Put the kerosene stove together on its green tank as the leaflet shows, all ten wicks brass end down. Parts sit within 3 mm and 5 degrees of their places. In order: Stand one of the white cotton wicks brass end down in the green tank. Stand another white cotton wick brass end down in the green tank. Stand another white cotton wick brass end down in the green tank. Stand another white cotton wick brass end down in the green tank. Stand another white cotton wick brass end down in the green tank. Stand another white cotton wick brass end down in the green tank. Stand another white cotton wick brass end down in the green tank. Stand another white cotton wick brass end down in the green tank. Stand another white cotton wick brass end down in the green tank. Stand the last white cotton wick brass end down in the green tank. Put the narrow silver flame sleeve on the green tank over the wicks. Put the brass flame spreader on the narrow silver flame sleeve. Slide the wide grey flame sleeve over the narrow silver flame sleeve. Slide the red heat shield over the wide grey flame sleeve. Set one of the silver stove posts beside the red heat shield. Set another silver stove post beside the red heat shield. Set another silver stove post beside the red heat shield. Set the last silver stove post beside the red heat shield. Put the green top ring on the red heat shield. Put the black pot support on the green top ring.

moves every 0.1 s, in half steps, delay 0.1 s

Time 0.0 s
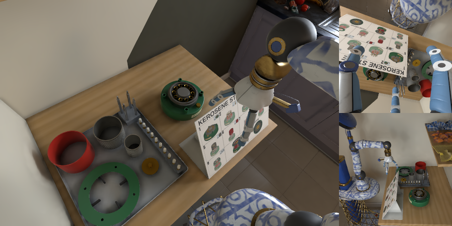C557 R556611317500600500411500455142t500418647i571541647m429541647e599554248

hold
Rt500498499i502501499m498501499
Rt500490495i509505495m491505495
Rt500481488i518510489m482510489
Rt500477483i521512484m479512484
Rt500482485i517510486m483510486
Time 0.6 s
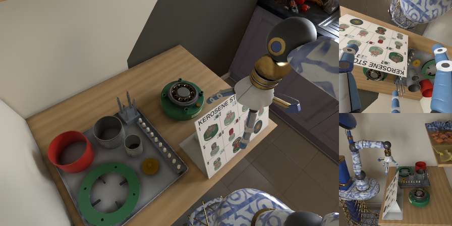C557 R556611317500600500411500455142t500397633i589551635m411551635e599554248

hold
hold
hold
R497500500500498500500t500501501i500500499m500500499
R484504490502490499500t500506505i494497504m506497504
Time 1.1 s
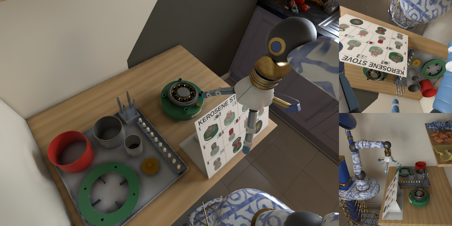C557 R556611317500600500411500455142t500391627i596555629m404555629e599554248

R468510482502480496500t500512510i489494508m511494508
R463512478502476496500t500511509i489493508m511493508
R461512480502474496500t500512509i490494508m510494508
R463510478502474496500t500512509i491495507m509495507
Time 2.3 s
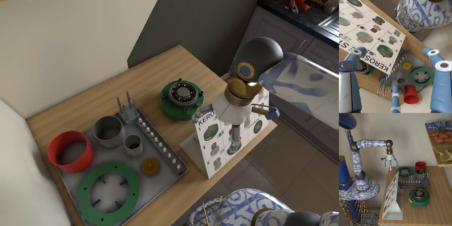C557 R544614310504600504427506432127t500424647i560535647m440535647e597554248

R500462500t500510500i490494500m510494500e498462501
R500454500t500510500i490494500m510494500e498458501
R500452500t500509500i490494500m510494500e498458501
R500460500t500508500i490494500m510494500e498458501
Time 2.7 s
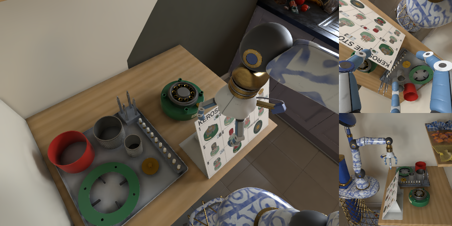C557 R544605310504600504427505432101t500436647i548528647m452528647e597545248

R500476500t500509500i490494500m510494500e498466501
Rt500509500i490494500m510494500
Rt500510500i490494500m510494500
Rt500509500i489494500m511494500
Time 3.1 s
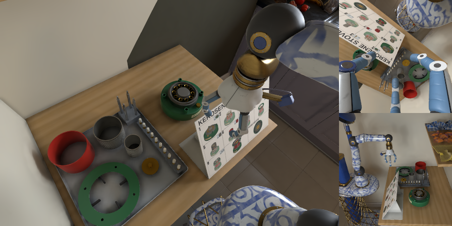C557 R544601310504600504427505432076t500447647i537521647m463521647e596541248

Rt500510500i489494500m511494500
Rt500512500i489494500m511494500
Rt500512500i489494500m511494500 B501501502
Rt500512500i490494500m510494500 B505504514
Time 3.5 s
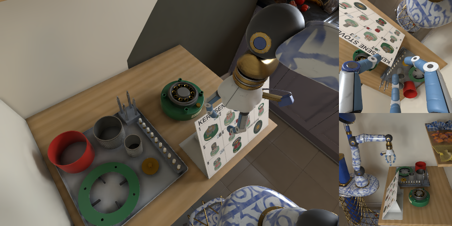C557 R544601310504600504427505432048t500460647i524514647m476514647e596541248

Rt500513500i495497500m505497500 B511508532
Rt500513500i496498500m504498500 B516513548
Rt500512500 B518515554
Rt500505498i492495496m508495496 B517514552
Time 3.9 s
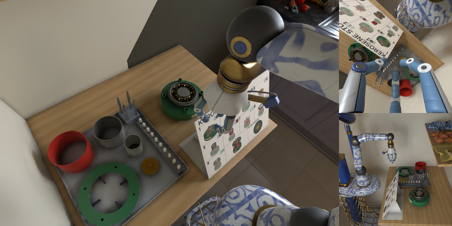C557 R530601306504600504434505425026t500476647i517510647m483510647e587541250

Rt500500499i499499500m501499500 B514511541
Rt500502500i501501500m499501500 B508506523
Ri503502501m497502501
hold
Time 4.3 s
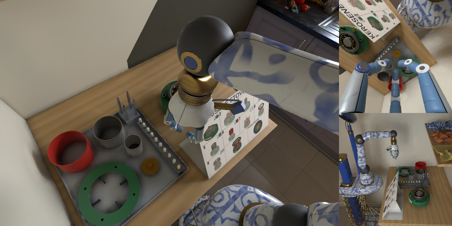C557 R516601300504600504442506418020t500480646i514509646m485509646e581541251

hold
hold
hold
hold
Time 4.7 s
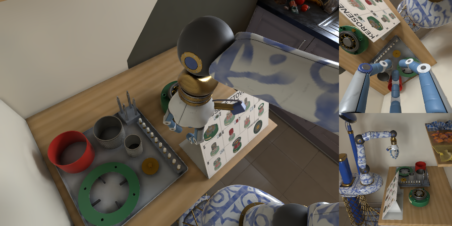C557 R517601300503600504442505419020t500482646i515509646m485509646e581541251

R505508503
R511522504
R514550504
R514576504
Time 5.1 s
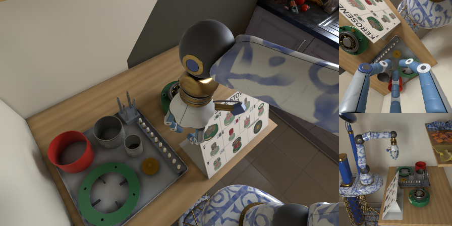C557 R519605301503600504442505419020t500482646i515509646m485509646e582541250

R509594505
R504600502
R503600500
R502602499
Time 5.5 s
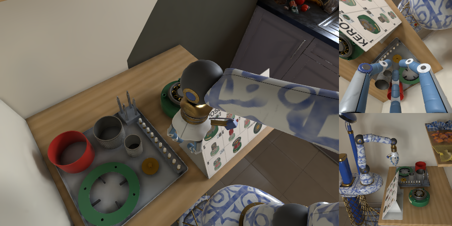C557 R520625302503600504442505418020t500482646i515509646m485509646e579541252

R500602500
R500602500
R503600500
R503600500
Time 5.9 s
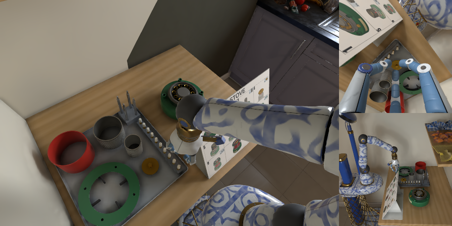C557 R520648302504600504442505418020t500482646i515509646m485509646e570543257

R502596499
R500586500
R500566500
R500544500
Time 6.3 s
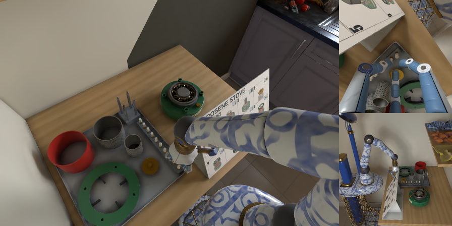C557 R520668302504600504442506418020t500482646i515509646m485509646e559547264

R502522499
hold
hold
hold
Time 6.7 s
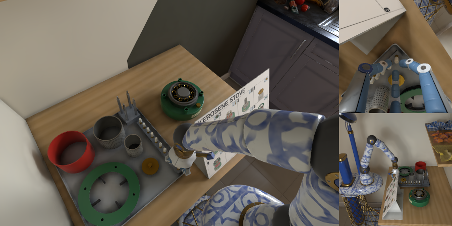C557 R520672302503600504442506418020t500482646i515509646m485509646e558547265

hold
R499518498497500500500
R499536498t500503500i498499500m502499500
R498540501t500505500i496498500m504498500
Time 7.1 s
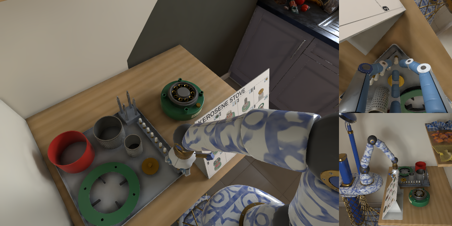C557 R520676301504600503442505418019t500482646i515509646m485509646e555549267

R500534500
R500520497t500505500i496498500m504498500
Rt500501499i498499499m502499499
R500500500t500505498i494496497m506496497
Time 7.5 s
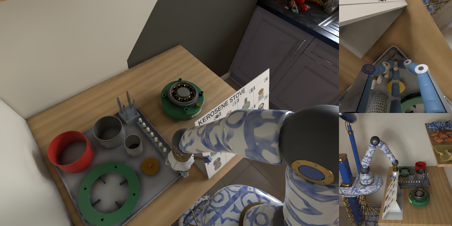C557 R520681301504600503442505418010t500488646i511507646m489507646e552551270

Rt500508496i489493494m511493494
Rt500510495i488493493m512493493
hold
R500496500
R500480500
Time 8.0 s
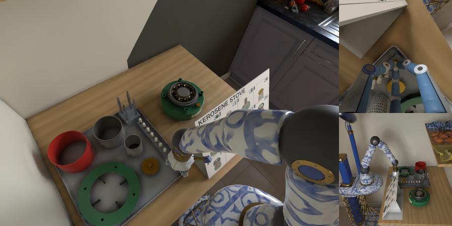C557 R520681301503600503442505418006t500489645i510506645m490506645e552551270

R500462500
R500448500
R498438501
R497422502
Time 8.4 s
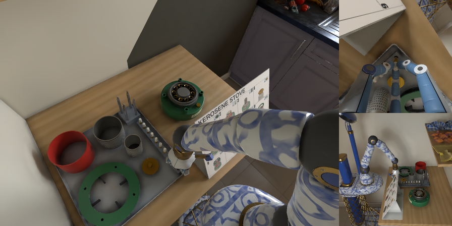C557 R520672301503600503442505418006t500489645i510506645m490506645e559547265

R495408504500502500500
R491398507500504500500
R484396512499504498500
R470404524499504498500
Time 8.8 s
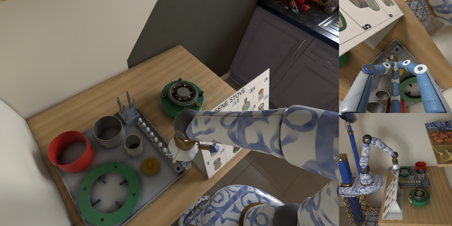C557 R518652302503600504441505419006t500489645i510506645m490506645e570543258

R457416539500504500500
R456438563500506500500
R464460584499506498500
R484476599499506498500e449520542
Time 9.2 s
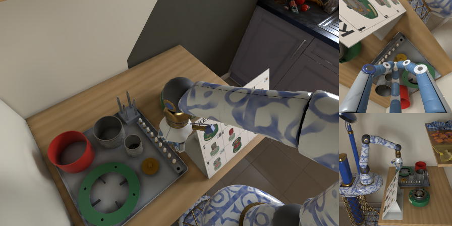C557 R510635313503600503438505422006t500489645i510506645m490506645e564545263

R505484606500504500500
R520488606501504502500
R530492606501506502500
R535496605503506500500
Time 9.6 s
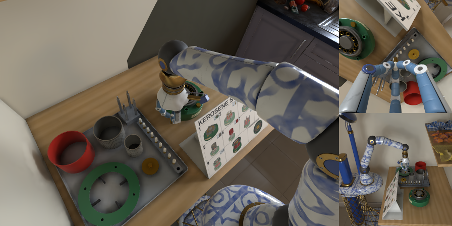C557 R512632335504600502435504424006t500489645i510506645m490506645e557550273

R538500603503506500500
R541504600501506502500
R544506601500506500500
R545508599502506499500
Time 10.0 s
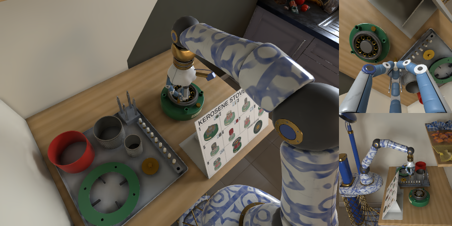C557 R520632357504600502432504427006t500489645i510506645m490506645e554557287

R546512597503504500500
R546520597503504500500
R546530594503504500500
R541546585501504502500
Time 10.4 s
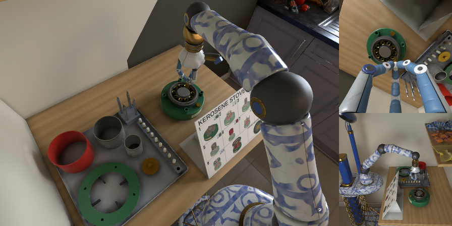C557 R529635379505600502430505429006t500489645i510506645m490506645e555569303

R535562574501504502500
R526576556503504500500
R517582535503504500500
R508570517
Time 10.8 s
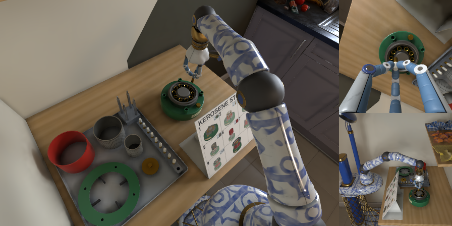C557 R536649393504600502428505431006t500489645i510506645m490506645e556582314

R502550506
R500524500
hold
hold
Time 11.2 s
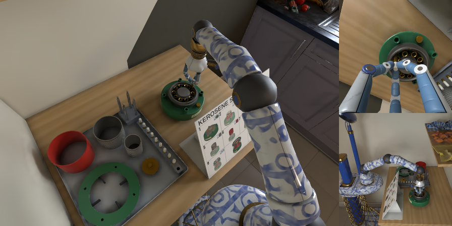C557 R537658394504600503427505432006t500489645i510506645m490506645e556584315

hold
hold
R497500500
R493500498497500502500
R493504495
